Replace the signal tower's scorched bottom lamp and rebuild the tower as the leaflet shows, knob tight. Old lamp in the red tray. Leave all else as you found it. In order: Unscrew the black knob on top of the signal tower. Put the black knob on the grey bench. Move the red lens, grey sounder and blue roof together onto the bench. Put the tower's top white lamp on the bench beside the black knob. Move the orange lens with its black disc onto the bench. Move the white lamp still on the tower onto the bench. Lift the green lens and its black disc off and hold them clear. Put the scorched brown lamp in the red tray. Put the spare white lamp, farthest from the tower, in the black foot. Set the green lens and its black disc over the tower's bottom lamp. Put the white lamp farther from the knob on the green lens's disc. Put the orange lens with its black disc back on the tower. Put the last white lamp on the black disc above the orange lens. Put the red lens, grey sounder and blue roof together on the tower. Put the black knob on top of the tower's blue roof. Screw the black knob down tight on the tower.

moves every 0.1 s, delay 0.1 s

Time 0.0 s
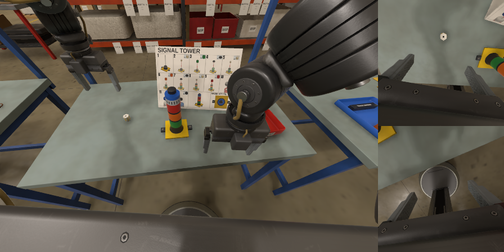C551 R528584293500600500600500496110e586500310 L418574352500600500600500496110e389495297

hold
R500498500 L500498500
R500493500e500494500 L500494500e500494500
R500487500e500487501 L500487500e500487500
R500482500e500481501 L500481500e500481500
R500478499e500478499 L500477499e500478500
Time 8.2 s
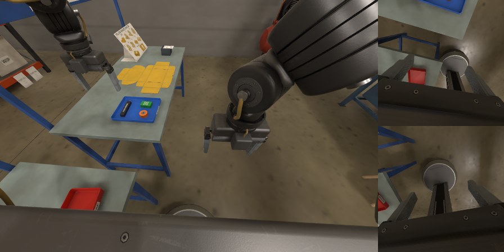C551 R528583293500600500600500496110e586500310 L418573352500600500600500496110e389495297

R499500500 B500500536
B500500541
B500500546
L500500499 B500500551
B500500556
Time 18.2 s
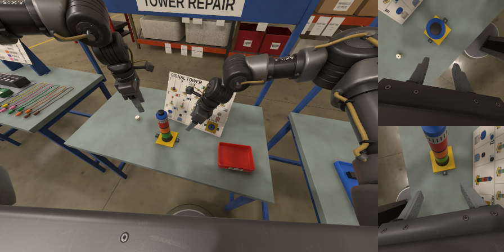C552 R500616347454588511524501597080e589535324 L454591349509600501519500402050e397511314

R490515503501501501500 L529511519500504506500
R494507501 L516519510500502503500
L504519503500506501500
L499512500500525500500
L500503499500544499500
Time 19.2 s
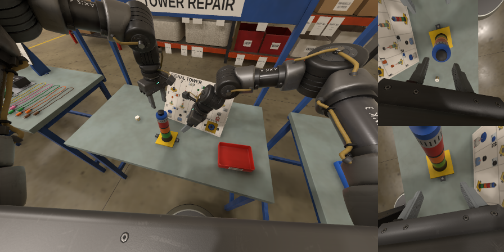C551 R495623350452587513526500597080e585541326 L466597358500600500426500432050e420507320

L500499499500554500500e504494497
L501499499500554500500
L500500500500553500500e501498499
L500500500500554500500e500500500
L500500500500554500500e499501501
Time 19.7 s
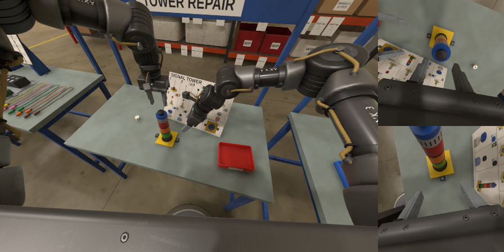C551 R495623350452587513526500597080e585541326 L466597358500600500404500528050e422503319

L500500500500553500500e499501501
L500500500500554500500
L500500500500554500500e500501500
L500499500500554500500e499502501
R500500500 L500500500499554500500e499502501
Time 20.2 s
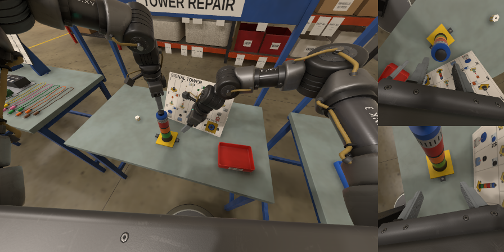C551 R496623350452587513526500597080e585541326 L466597358500600501474499597050e422504319

L500500500500554500500
L500500499500554500500e500500500
L500499499500549500500
L500500500500529500500
L500500500500509500500
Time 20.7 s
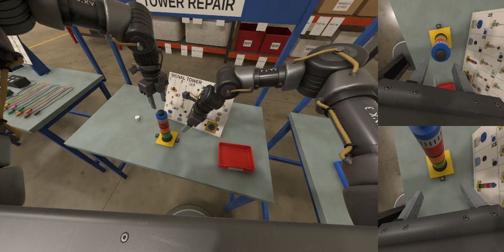C551 R496623350452587513526500597080e585541326 L466597358500600500567500574050e422504318

hold
hold
L500503500500503500500
L500506500500507500500
L500510499500510500500
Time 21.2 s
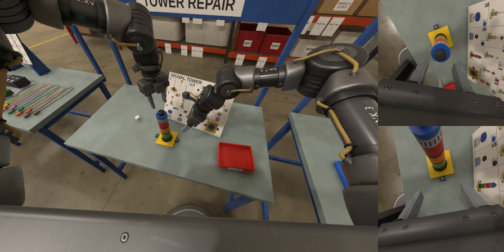C551 R496623350452587513526500597080e585541326 L466598358500600500574500567050e423503318

L500513499500513500500
L500514500500515500500
L500515500500515500500
L500518500500511500500
L500518500500507500500
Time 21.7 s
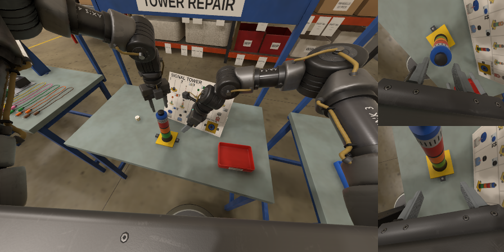C551 R496623350452587513526500597080e585541326 L466604358500600500587500549050e424506320

L500516500
L499513500500501500500
L500506500
L500501499
L500500499
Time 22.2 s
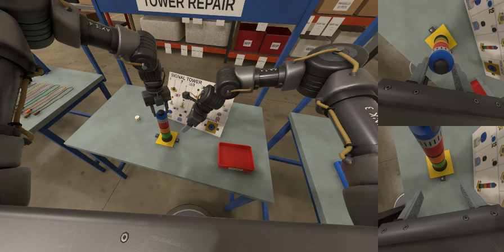C552 R496623350452587513526500597080e586541326 L466612358500600500591500541050e424511323

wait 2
L500500500500500500460
L500500500500500500460
L501500500500500500460
hold
L500499500500500500464
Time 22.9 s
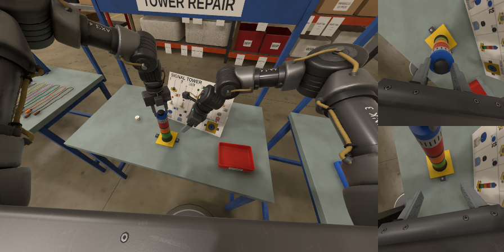C551 R496623350452587513526500597080e585541326 L466612358500600500591500541043e424511323

hold
hold
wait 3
L500499500500488500500
L500499500500465500500
L500499500500450500500
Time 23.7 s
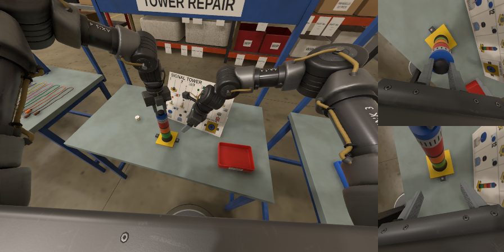C551 R496623350452587513526500597080e585541326 L466612358500600500590500543031e424511323

L500499500500446500500
L500499500500445500500
L500499500500444500500
L500499500500445500500
L500499500500444500500e496508502
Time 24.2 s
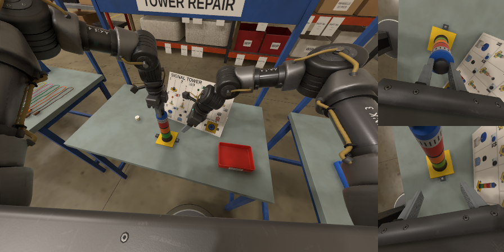C551 R496623350452587513526500597080e586541326 L466612358500600500508500600031e420517325

L500499500500445500500
L500499500500445500500
L500499500500445500500
L500499500500445500500e499503501
L500499500500445500500e502498500
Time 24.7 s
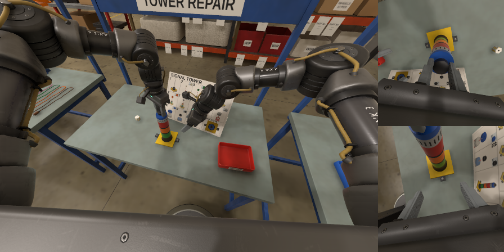C551 R496623350452587513526500597080e585541326 L466612358500600500418500557031e417523326

L500499500500444500500
L500499500500444500500e501499500
L500499500500444500500
L500499500500446500500e501500500
L500499500500446500500e502497499
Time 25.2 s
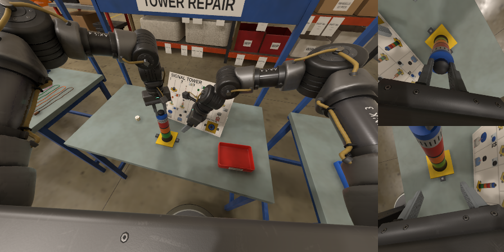C551 R496623350452587513526500597080e586541326 L466612358500600500406500467031e417523327

L500499500500445500500
L500499500500444500500e501498500
L500499500500444500500
L500499500500445500500e502496499
L500499500500445500500
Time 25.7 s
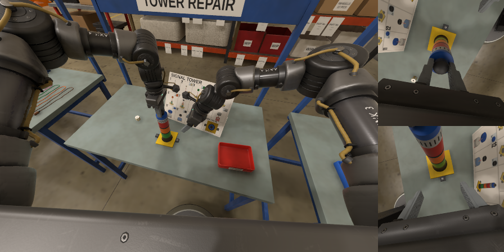C551 R496623350452587513526500597080e585541326 L466612358500600500491500400031e417524327

L500499500500445500500e501499500
L500499500500444500500e502496499
L500499500500445500500
L500499500500446500500e498505501
L500499500500445500500e500499500
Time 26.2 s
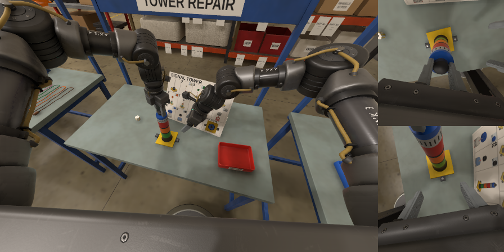C551 R496623350452587513526500597080e585541326 L466612358500600500582500442031e417523326

L500499500500457500500
L500499500500479500500
hold
hold
L500499500500500500510
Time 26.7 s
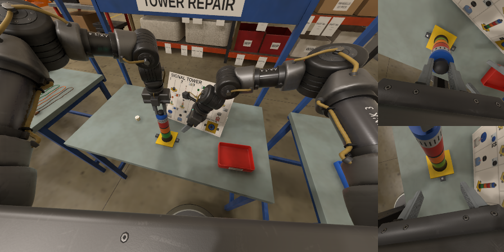C551 R496623350452587513526500597080e586541326 L466612358500600500600500499031e417524327

L500499500500500500509
hold
hold
L500501499500504500500
L500501499500523500500e502493498
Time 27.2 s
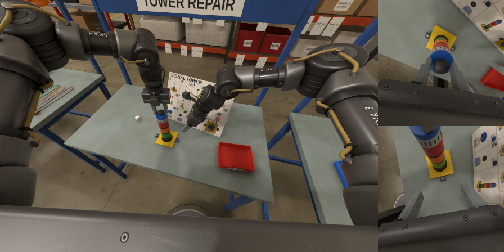C551 R496623350452587513526500597080e585541326 L466612358500600500600500499040e417524327

L500500500500544500500
L500499500500553500500
L500499500500555500500e504489497
L500500500500555500500
L500500500500555500500
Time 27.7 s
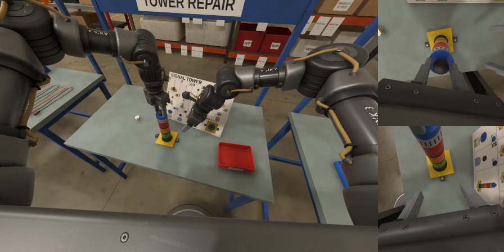C551 R496623350452587513526500597080e585541326 L466612358500600500572500430040e419520326

L500500499500555500500e506489496
L500499500500555500500
L500499500500555500500
L500499500500555500500e500497499
L500500499500556500500e499502501
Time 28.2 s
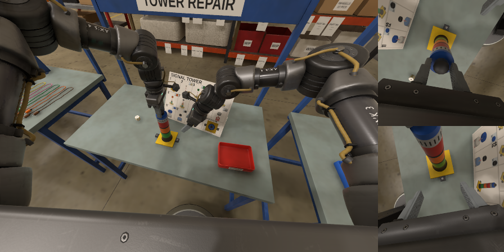C551 R496623350452587513526500597080e585541326 L466612358500600500476500403040e422514324

L500501500500556500500
L500500500500555500500e499501500
L500499500500554500500
L500500500500555500500e500499500
L500499500500555500500e499502501
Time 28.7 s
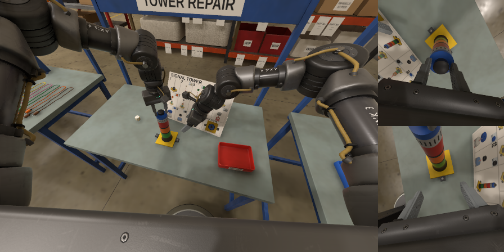C551 R496623350452587513526500597080e585541326 L466612358500600500404500472040e422514324

L500500499500555500500
L500500500500554500500e499500500
L500499500500555500500
L500500500500555500500e498502500
L500500499500555500500
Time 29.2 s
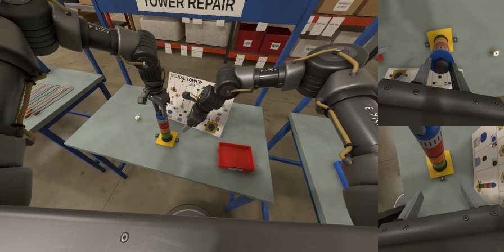C551 R496623350452587513526500597080e586541326 L466612358500600500421500561040e422514324

L500500500500555500500e499501500
L500499500500556500500
L500500500500555500500e499502501
L500500500500555500500
L500501500499555500500
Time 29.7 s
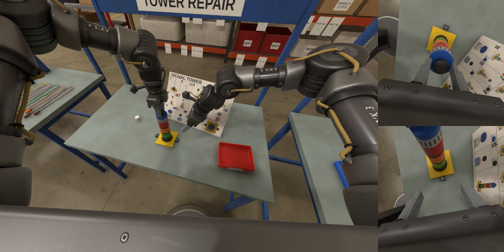C551 R496623350452587513526500597080e586541326 L466612358500600500513500599040e422514324

L500500500500555500500
L500499499500551500500
L500499499500532500500
L500500500500512500500
hold
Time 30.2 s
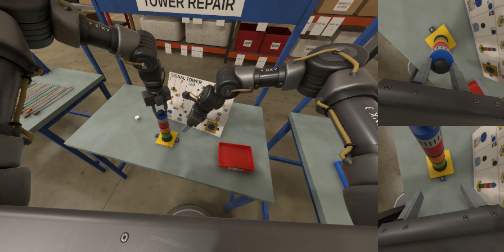C551 R495623350452587513526500597080e585541326 L466612358500600500591500542040e424511323

hold
L500500500500499500460
hold
hold
hold
